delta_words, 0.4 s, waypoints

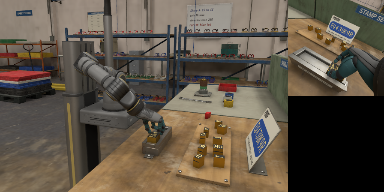R 43 315 791, 15 91 38, 93 -1 -36, 20, tips 12 16 104, 13 60 105, 5 38 52. Base. Camera 385, 0 22 97, 100 0 0

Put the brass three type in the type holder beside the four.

R right 56 up 25 away 24 cw 23 open 11t500492500i500508500m500499506
